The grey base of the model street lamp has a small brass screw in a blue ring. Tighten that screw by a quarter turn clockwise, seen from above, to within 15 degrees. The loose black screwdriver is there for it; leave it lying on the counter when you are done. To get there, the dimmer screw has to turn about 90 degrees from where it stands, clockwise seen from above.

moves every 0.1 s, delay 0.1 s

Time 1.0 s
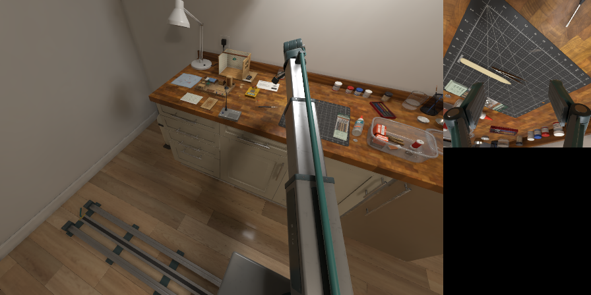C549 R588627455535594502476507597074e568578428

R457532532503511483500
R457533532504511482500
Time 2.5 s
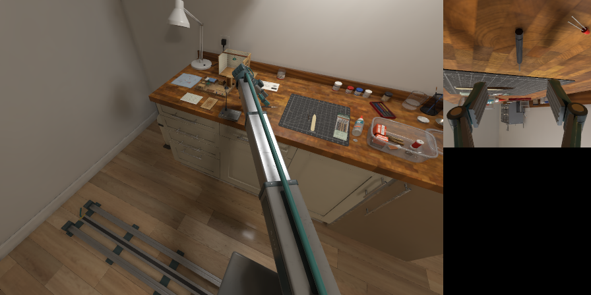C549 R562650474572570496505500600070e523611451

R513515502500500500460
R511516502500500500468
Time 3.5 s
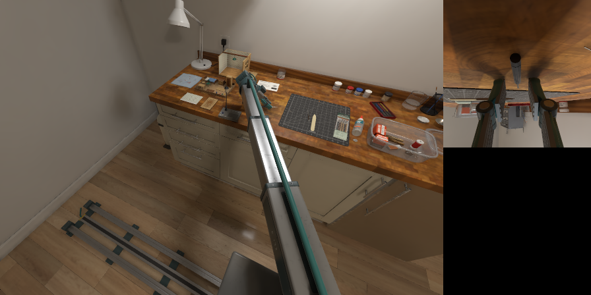C549 R567659474572570496505500600028e528620452

hold
hold
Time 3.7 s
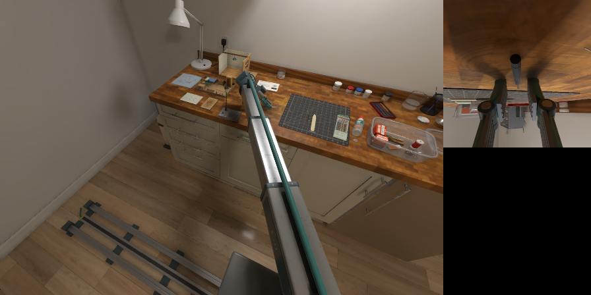C549 R567659474572570496505500600015e528620452

hold
hold
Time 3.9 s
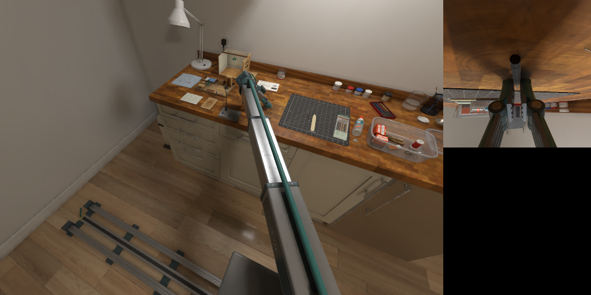C549 R567659474572570496505500600007e528620452

R500498500
R500492500
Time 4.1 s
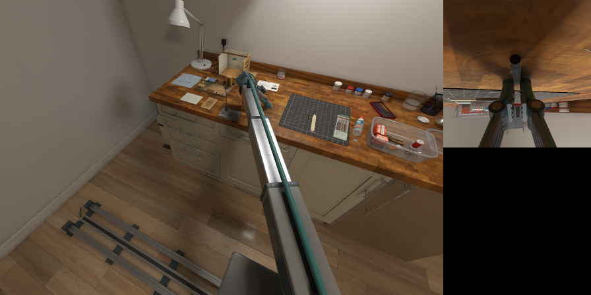C549 R567659474572570496505500600007e528620452

R500485500
R500476500
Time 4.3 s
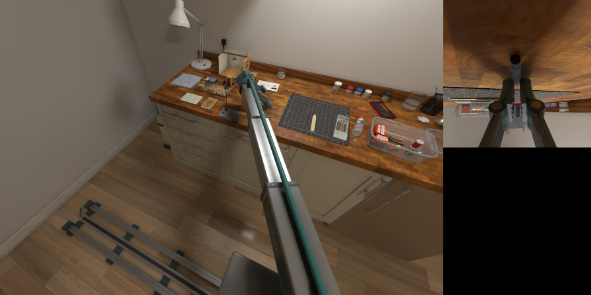C549 R567657474572570496505500600007e528618452

R500471500
R500467500
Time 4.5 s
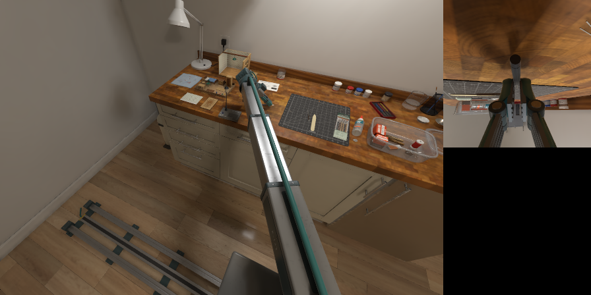C549 R567653475572570496505500600006e528614452

R500466500
R500465500
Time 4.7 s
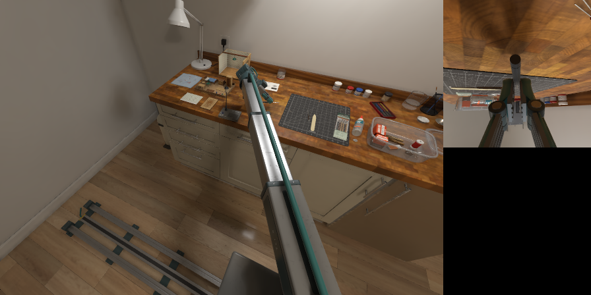C549 R567648475572570496505500600006e528610452

R500467500
R500477500
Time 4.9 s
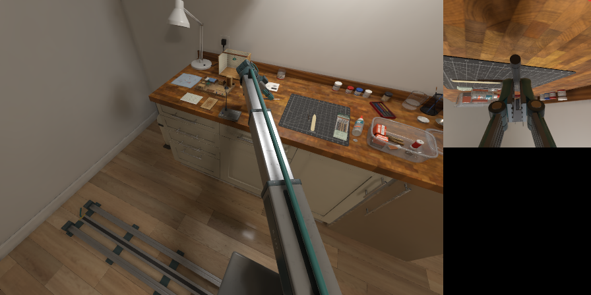C549 R567642475572570496505500600006e528605452

hold
hold
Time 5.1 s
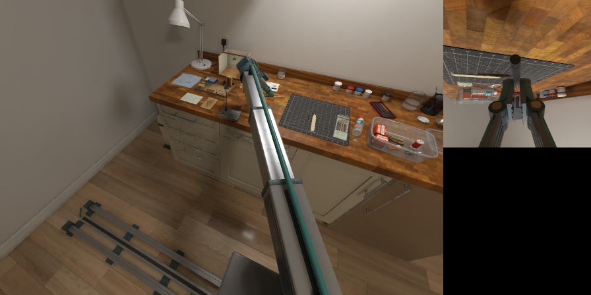C549 R567640475572570496505500600007e528603452

R500499500
hold
hold
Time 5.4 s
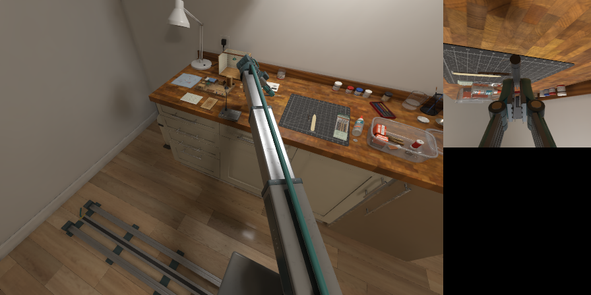C549 R567639474572570496505500600006e528602452

R489499495499499508500
R478499490498498516500
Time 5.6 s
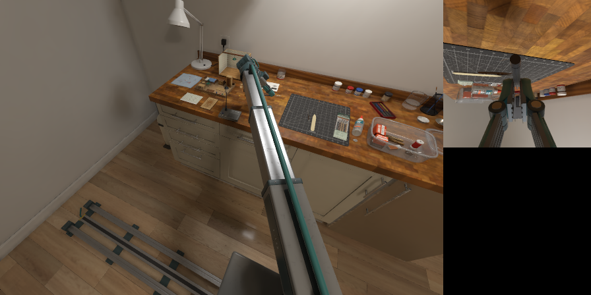C549 R566639474571570496505501600006e528601452

R468497485497497523500
R465496483497496526500
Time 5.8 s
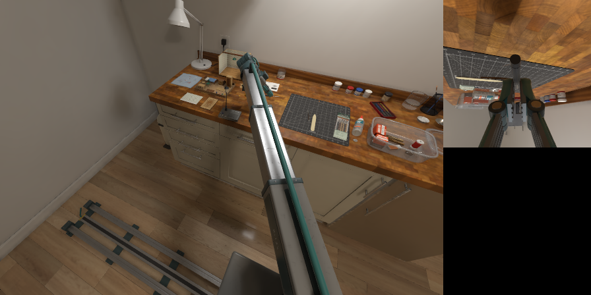C549 R562639472563578496503502600006e528597449

R464496483497496528500
R464497483497496528500
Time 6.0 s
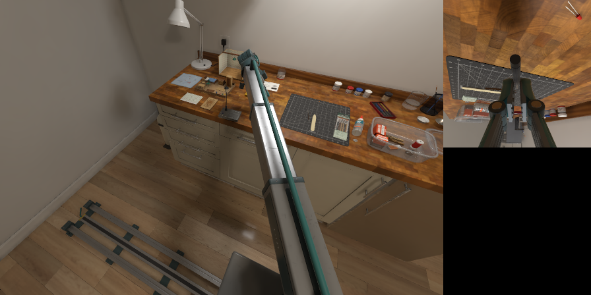C549 R558638470554584496501504600006e528595448

R464496484498496528500
R463496484498496528500
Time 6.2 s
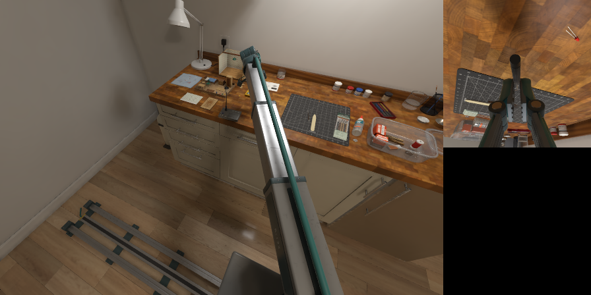C549 R551638467537593496497505600006e531589445

R463496483499496528500
R463496483499496527500
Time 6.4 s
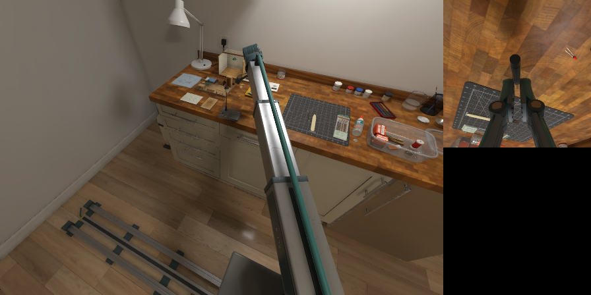C549 R545637464523597496494506600006e533586442

R463495483500496527500
R464495483500495527500
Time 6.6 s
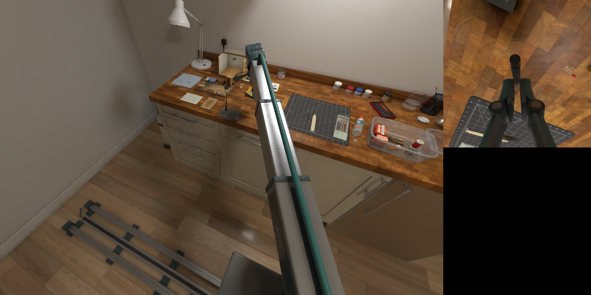C549 R540637462513599496492505600006e534585441

R464495483500495528500
R464495484500496528500
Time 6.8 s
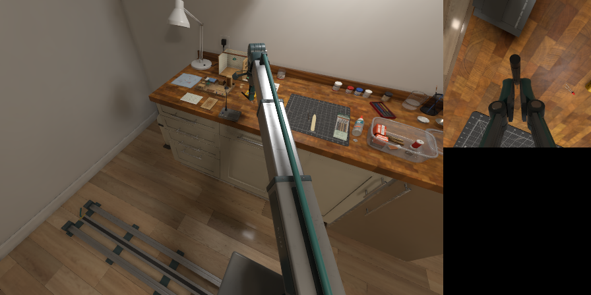C549 R533636459495600496488503599006e537584436

R463495484501496528500
R463496485501496528500
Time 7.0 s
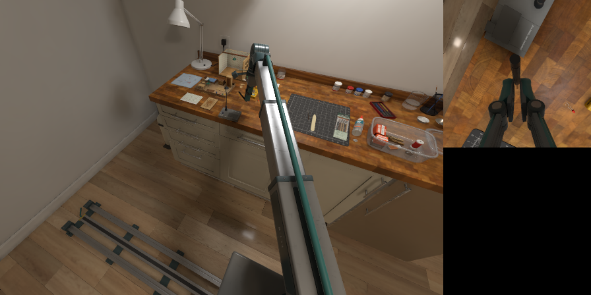C549 R529635457483599496486501599006e538584435

R463498486502496527500
R463501488502497527500
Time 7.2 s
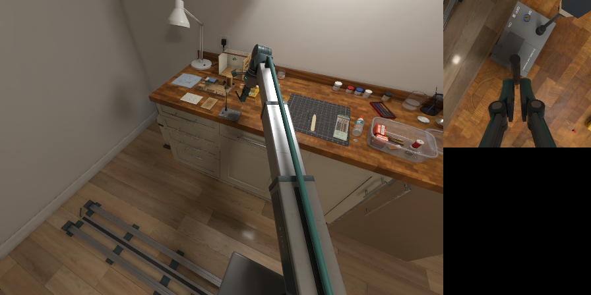C549 R521634454466594497483498599006e541585432

R463506493502497527500
R463511497502497528500
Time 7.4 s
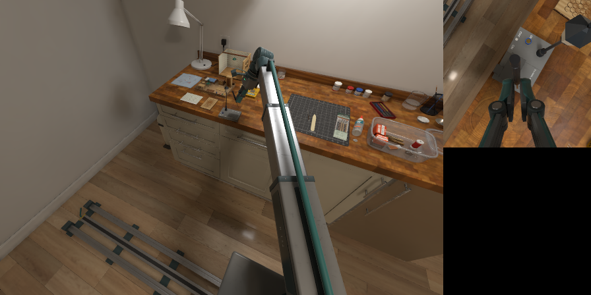C549 R522635454456590497483495598006e546587431

R466515502503497528500
R469518505503498526500
